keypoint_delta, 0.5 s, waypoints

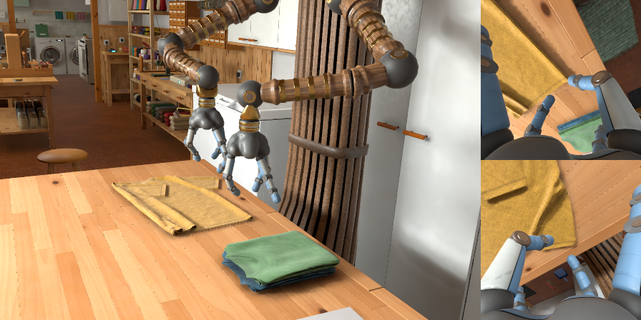R -108 483 1676, 0 100 0, 82 0 57, 46, tips 0 -33 179, 146 0 158, 0 33 179, -146 0 158. L 34 491 1362, -1 100 0, 82 1 57, 46, tips 0 33 179, 146 0 158, 0 -32 179, -143 0 160. Base. Camera 1440, 1 28 96, 100 -3 0

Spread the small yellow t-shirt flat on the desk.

R514526506504500503497500498t500500500i499500500m500500500r499500499 L505519502t500500500i500500500m500500500r496500496
